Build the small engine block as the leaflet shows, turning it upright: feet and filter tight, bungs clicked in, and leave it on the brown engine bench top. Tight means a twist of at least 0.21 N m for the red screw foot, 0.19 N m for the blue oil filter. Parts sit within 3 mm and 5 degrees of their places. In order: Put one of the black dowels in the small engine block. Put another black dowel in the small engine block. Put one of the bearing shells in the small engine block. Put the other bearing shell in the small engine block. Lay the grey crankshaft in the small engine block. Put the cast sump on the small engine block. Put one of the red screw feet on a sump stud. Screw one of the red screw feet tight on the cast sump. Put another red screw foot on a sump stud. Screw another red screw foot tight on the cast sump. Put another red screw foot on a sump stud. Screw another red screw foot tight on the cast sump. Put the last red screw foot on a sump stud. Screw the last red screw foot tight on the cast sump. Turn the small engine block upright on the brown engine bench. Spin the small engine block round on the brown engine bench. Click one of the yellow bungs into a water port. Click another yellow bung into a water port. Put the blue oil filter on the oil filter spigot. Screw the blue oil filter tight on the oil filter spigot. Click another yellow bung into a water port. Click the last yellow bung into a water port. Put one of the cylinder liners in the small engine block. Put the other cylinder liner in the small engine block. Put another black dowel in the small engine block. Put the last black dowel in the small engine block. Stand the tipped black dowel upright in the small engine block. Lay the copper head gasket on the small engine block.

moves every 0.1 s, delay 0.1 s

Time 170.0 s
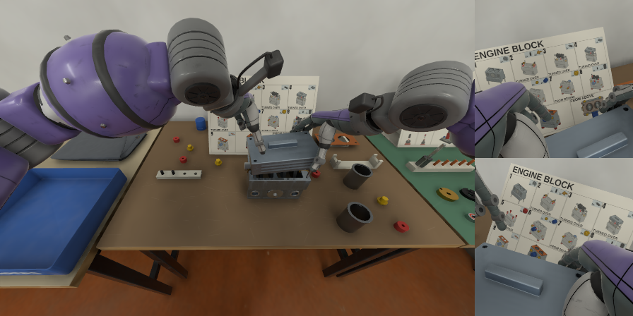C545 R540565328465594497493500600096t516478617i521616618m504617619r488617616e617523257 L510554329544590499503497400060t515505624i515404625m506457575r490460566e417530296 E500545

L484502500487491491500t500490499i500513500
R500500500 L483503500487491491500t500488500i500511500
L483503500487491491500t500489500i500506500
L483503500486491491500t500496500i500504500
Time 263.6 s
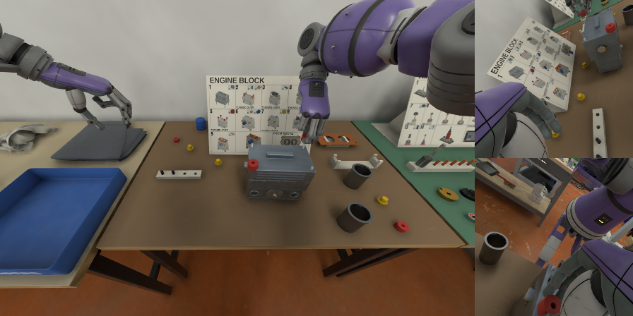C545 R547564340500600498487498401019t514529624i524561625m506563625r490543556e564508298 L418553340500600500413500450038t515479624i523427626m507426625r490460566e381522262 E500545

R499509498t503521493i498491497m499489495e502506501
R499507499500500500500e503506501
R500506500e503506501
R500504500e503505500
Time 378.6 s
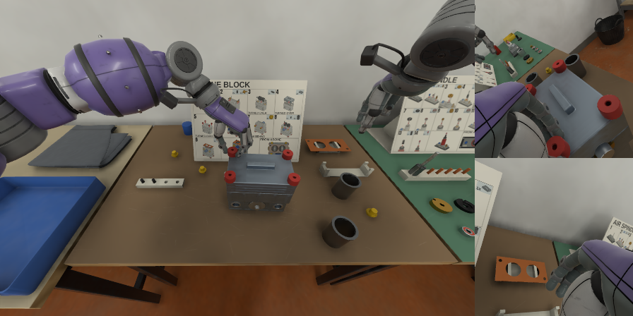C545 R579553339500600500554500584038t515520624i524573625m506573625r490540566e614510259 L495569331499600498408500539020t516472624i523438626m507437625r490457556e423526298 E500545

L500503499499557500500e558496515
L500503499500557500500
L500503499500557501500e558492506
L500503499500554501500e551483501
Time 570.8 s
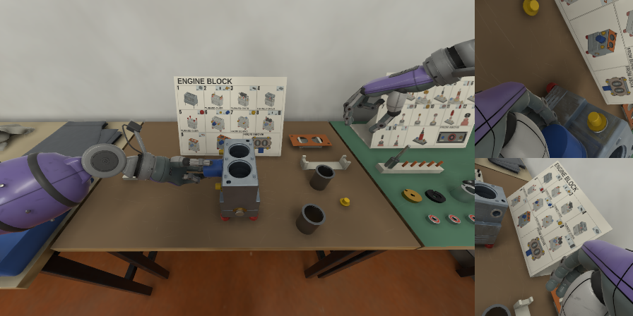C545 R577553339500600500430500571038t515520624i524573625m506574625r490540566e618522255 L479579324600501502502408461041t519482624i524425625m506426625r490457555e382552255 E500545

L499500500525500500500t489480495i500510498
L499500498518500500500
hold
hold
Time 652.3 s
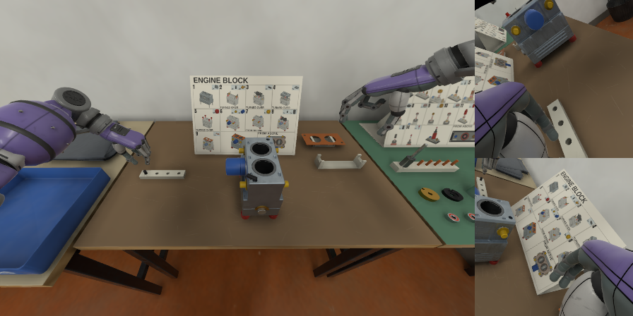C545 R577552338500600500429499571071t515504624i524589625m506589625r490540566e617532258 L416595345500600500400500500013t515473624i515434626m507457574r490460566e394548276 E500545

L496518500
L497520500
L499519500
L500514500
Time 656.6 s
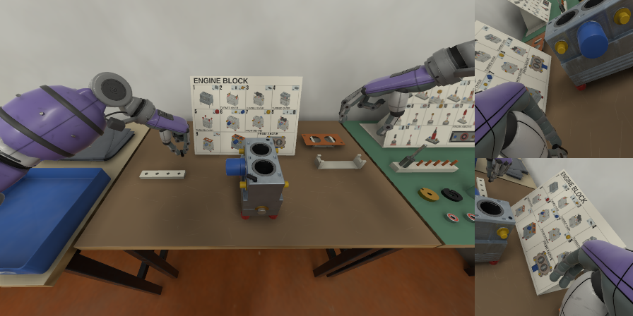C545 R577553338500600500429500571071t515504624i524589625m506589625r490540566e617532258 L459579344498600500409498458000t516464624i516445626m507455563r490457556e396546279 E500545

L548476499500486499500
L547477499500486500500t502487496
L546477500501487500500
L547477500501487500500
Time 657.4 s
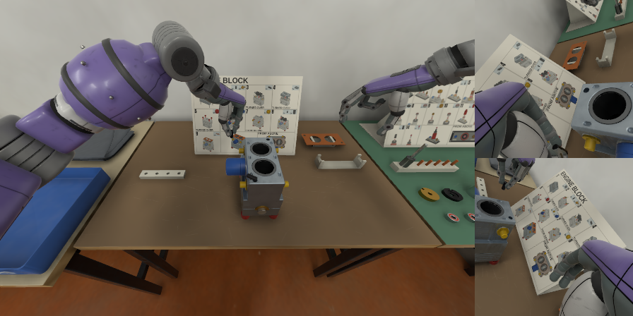C545 R577552338500600500429500571071t515504624i524589625m506589625r490540566e617532258 L497560344498600500430498429000t516464624i516445626m507455563r490457556e418538296 E500545

L547478500501486500500
L542489499501488500500
L532508499501491500500
L520521500500495500500
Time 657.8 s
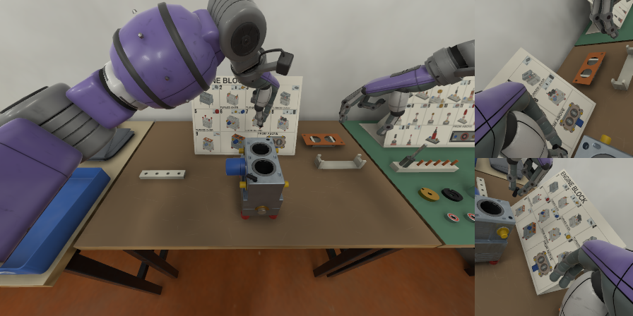C545 R577553338500600500429500571071t515504624i524589625m506589625r490540566e617532258 L516552343498600500445499416000t516464624i516445626m507455563r490457556e436530302 E500545

L508521500500498500500
L501513500
L499506500
hold
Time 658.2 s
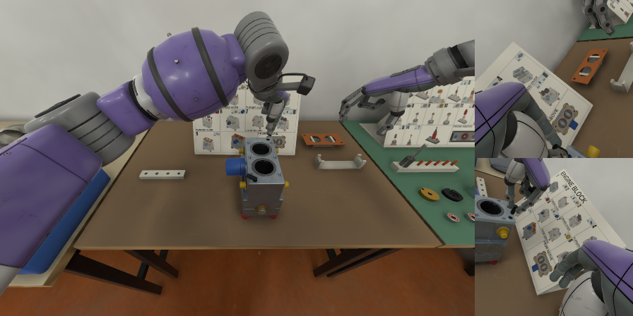C545 R577553338500600500429500571071t515504624i524589625m506589625r490540566e617532258 L521560343497600500449499414000t516464624i516445626m507455563r490457556e440534302 E500545

L500500500
hold
L500501500
L500504501500500501500
L499507501499500501500t501486496
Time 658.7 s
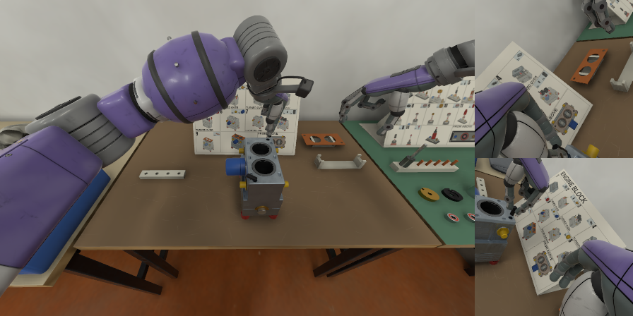C545 R577553338500600500429499571071t515504624i524589625m506589625r490540566e617532258 L521561343497600500449499414000t516464624i516445626m507455563r490457556e440534302 E500545

L499509501499500501500
L499508501
L500507501500500501500
L500505500
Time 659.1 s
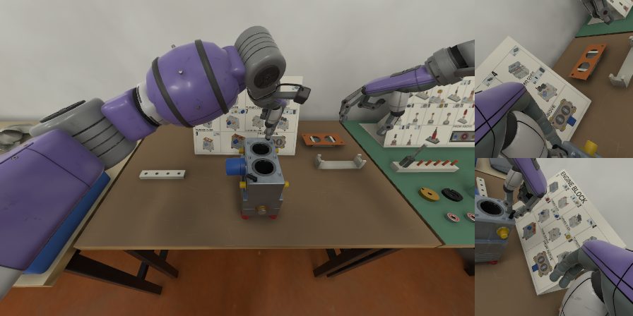C545 R577553338500600500429500571071t515504624i524589625m506589625r490540566e617532258 L521564344496600499449497414000t515464624i516445626m507455563r490457556e441536302 E500545

hold
hold
hold
L500501500
L500504500
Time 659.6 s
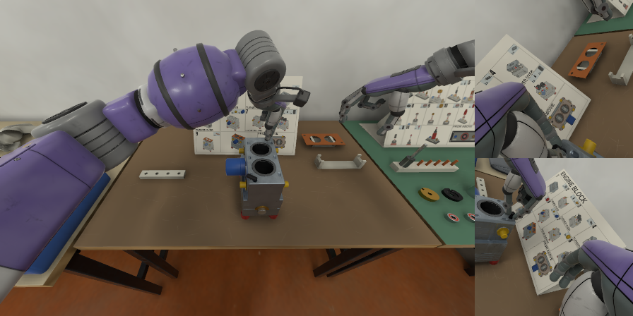C545 R577553338500600500429500571071t515504624i524589625m506589625r490540566e617532258 L521565344496600499449497414000t515464624i516445626m507455563r490457556e441536302 E500545

L500505500
L500505500
hold
hold
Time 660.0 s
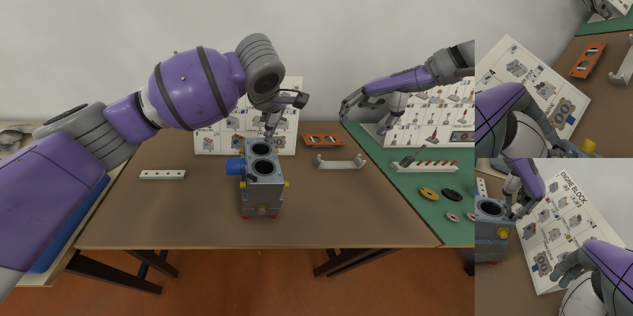C545 R577553338500600500429499571071t515504624i524589625m506589625r490540566e617532258 L521566344496600500449498414000t515465625i516445626m507455563r490457556e441537302 E500545

L499503500
L499502500
L499500500
hold
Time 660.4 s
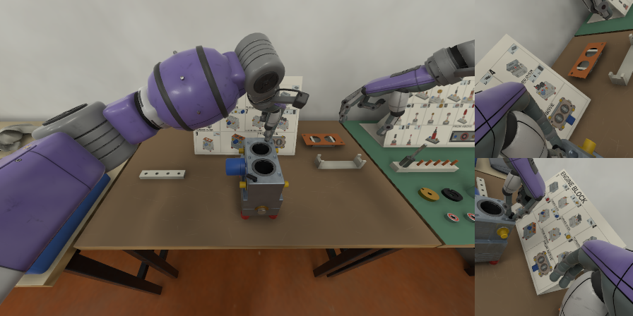C545 R577553338500600500429500571071t515504624i524589625m506589625r490540566e617532258 L521566344496600500449497414000t515465625i516445626m507455563r490457556e440537302 E500545

L499501500
L499502500
L499504500
L500505500
hold
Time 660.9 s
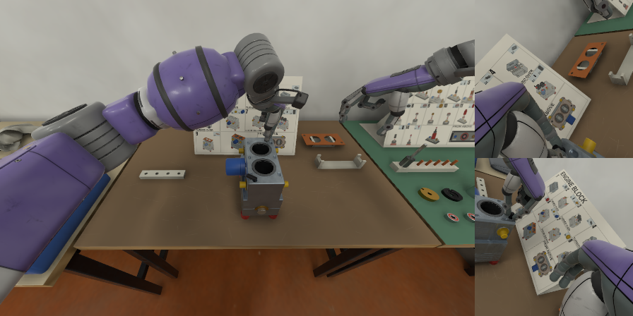C545 R577553338500600500429499571071t515504624i524589625m506589625r490540566e617532258 L521566344496600500449498414000t515465625i516445626m507455563r490457556e440537302 E500545

hold
L499503500t501493498i501507498
L499501500t500499500i500499500
Lt500501500
Lt500501500i500498500
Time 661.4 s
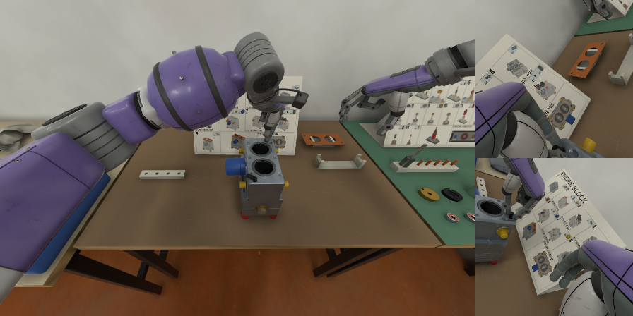C545 R577553338500600500429499571071t515504624i524589625m506589625r490540566e617532258 L521566344496600500449498414001t515466625i516444626m507455563r490457556e440537302 E500545

Lt500502500
Lt500502500i499497500
Lt500508499i498489499m500502503r500501504
Lt500507499i498486499m500501504r500501505
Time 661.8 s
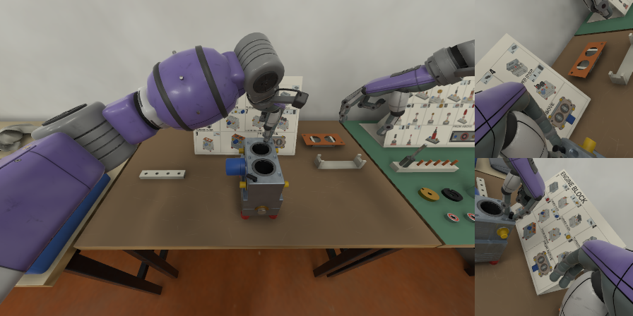C545 R577553338500600500429499571071t515504624i524589625m506589625r490540566e617532258 L521566344496600499449497414004t515468625i516443625m507455563r490457556e440537302 E500545

Lt500504499i498486499m500501507r500501505
Li499495500m500500504r500501505
L500499500i500501501r500501505
L500495500i500504501m499500502r500501504e500493501
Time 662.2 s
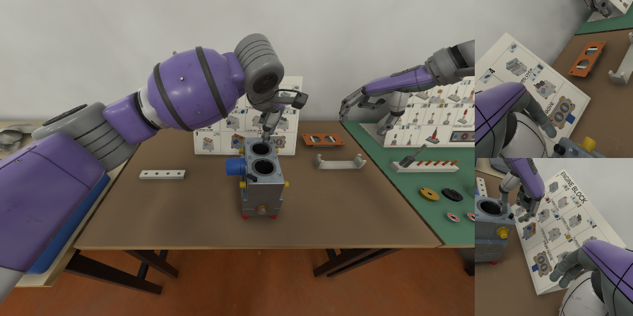C545 R577553338500600500429499571071t515504624i524589625m506589625r490540566e617532258 L521566344496600499449497414015t515473624i514430625m507456569r490459562e440537302 E500545

L500489499499500499500
L497482496498500496500
L493479493498501493500i500501500m500500502r500500501
L488485489496501488500m500500502
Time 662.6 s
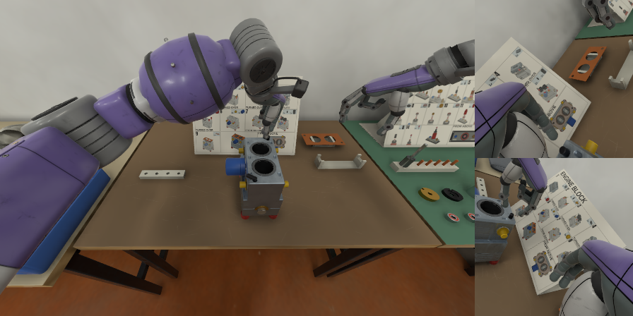C545 R577552338500600500429499571071t515504624i524589625m506589625r490540566e617532258 L520560343499600498449498414014t515473624i515433626m506456571r490459565e439534302 E500545

L485493485494502484500m500500502
L483498483493502483500m500500502
L483500482493502483500m500500502
L483500482493502482500
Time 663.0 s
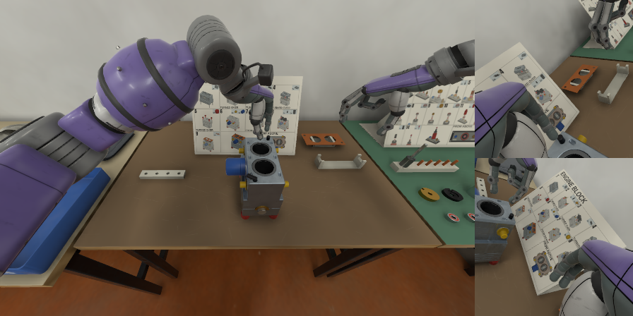C545 R577552338500600500429499571071t515504624i524589625m506589625r490540566e617532258 L514557336521597490447503415013t515473624i515433626m506457573r490459566e427540299 E500545

L483500482493503482500
L484501483494503483500
L484501483493502483500i500501500
L484501483493502482500
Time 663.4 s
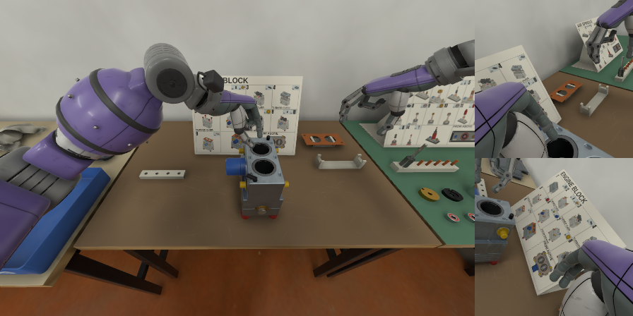C545 R577552338500600500429499571071t515504624i524589625m506589625r490540566e617532258 L508557328545587480445509417013t515473624i515433626m506457574r490459566e413550290 E500545

L484501483493502482500e473518471
L484501482493502482500
L484501482493502482500
L484502482493503482500
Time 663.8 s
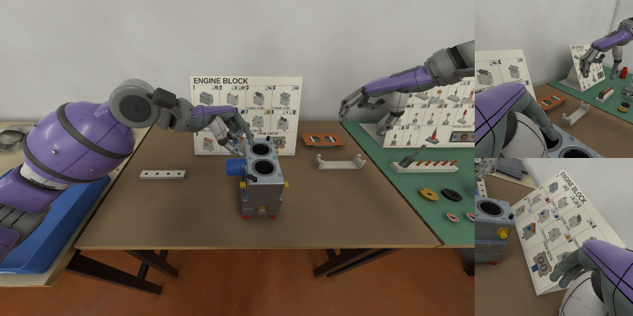C545 R577553338500600500429499571071t515504624i524589625m506589625r490540566e617532258 L502557320565570471446515417013t515473624i515433626m506457574r490459566e402559278 E500545

L486504483494503483500
L493511484495502486500
L501518487496501491500
L505517492498501495500
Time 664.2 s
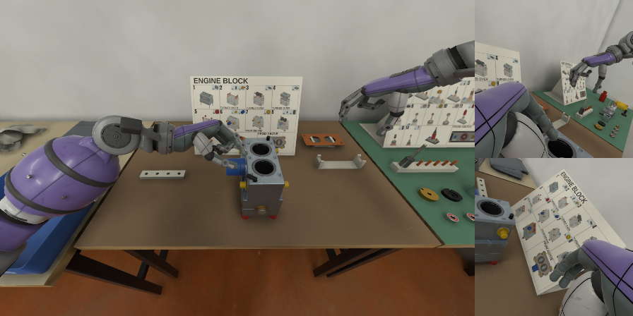C545 R577553338500600500429499571071t515504624i524589625m506589625r490540566e617532258 L498559313578551464448520417013t515473624i515433626m506457574r490459566e395567266 E500545

L505512495
L503506498
hold
hold
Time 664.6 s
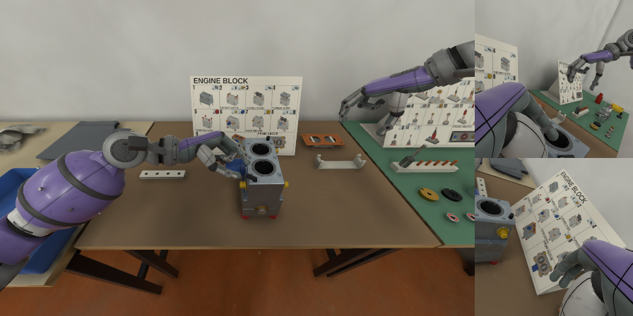C545 R577553338500600500429499571071t515504624i524589625m506589625r490540566e617532258 L500563311579549463448521417013t515473624i515433626m506457574r490459566e396570262 E500545

hold
L505506498500501500500
L509511496
L510511496500501501500
L507508497
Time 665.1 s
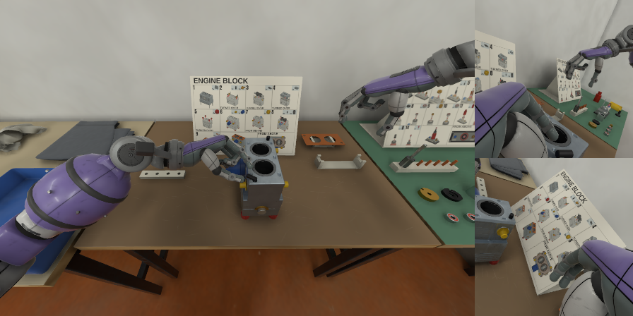C545 R577553338500600500429500571071t515504624i524589625m506589625r490540566e617532258 L502566310578549462447521418013t515473624i515433626m506457574r490459566e397572262 E500545

L503504498
L501502499
hold
hold
L500499501t500499501i500504500
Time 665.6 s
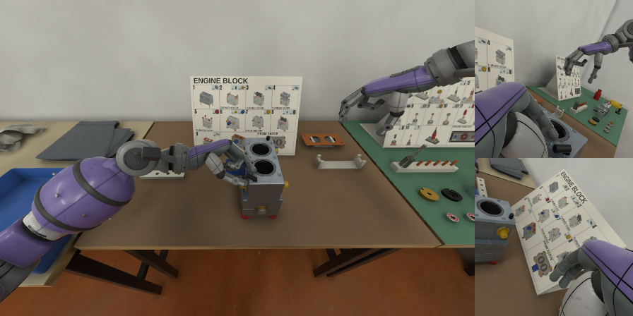C545 R577553338500600500429499571071t515504624i524589625m506589625r490540566e617532258 L504568309578549461446521418013t515473624i515433626m506457574r490459566e398573262 E500545

L501498501t500497501i501506500
Lt500496501i501506500
Lt500494500i501507500
Lt500494500i500506500
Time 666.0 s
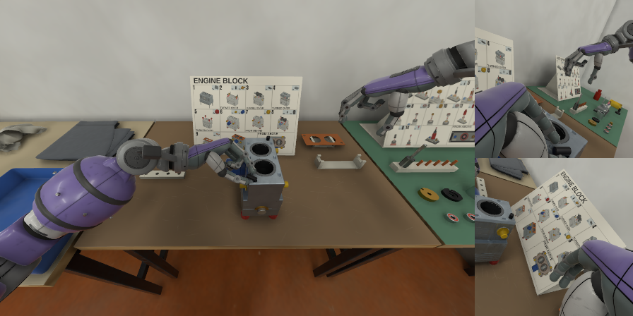C545 R577553338500600500429500571071t515504624i524589625m506589625r490540566e617532258 L504567309578550461446521418008t515471625i516439626m506457574r490459566e398573263 E500545

Lt500493500i500506500
Lt500494499i501507499
Lt500492499
L500498501t500494498i501504499
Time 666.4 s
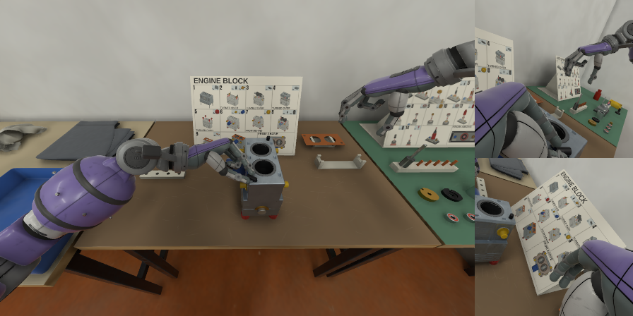C545 R577553338500600500429500571071t515504624i524589625m506589625r490540566e617532258 L504567309578549461446521418001t515467625i516445626m506457574r490459566e398573263 E500545

L500495500t500489497i501508497m500500499r500500499
L501493500t501484495i502514495m500500497r500500497
L500493500t502484494i503517493
L500496500t503484495m500500497r500500497
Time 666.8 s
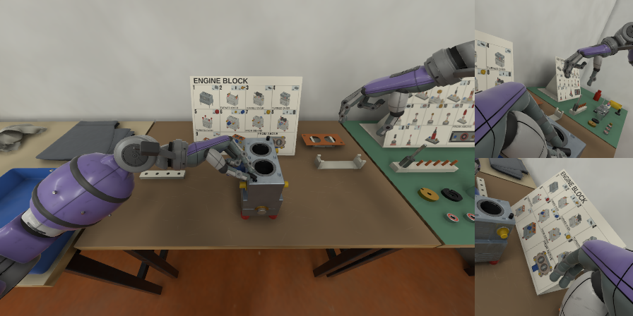C545 R577553338500600500429499571071t515504624i524589625m506589625r490540566e617532258 L504565310578550461446521418000t514464625i516445626m506457572r490459564e398572264 E500545

L500498500m500500497r500500497
Lt503484495m500500497
Lm500500497r500500497
Lt504488496i500511496m500500497r500500497
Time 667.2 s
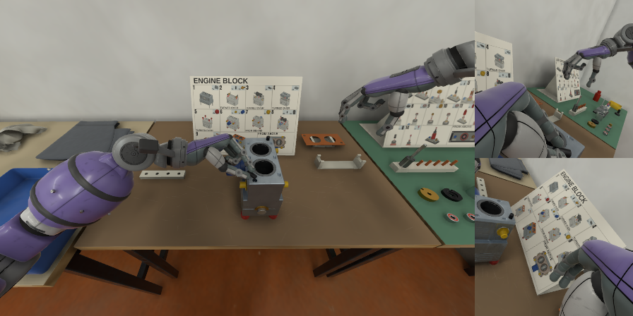C545 R577553338500600500429499571071t515504624i524589625m506589625r490540566e617532258 L504564310578550461446521418000t513464625i518447626m506457569r490459561e398572264 E500545

L500499500502502500500t504492498i499507498m500500497
L501497499505503501500t505492498m500500497r500499498
L502493499509506503500m500499498
L502491499513508505500t502492498
